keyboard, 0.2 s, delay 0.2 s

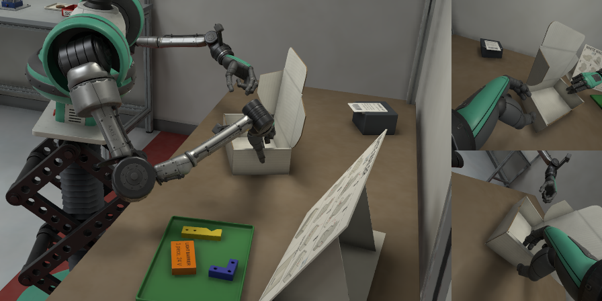R 122 676 1371, 26 94 22, -12 -19 97, 40, tips 15 19 124, 23 74 125, 6 74 125, -10 38 72, -21 40 59. L 69 609 1684, -8 57 -82, -100 -4 7, 35, tips 15 -22 124, 24 -72 126, 6 -72 126, -10 -40 67, -21 -39 60. Base. Camera 748, 2 44 90, 100 -4 0

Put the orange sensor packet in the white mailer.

R> a3 r10 s45 k4 e9 j7 x1
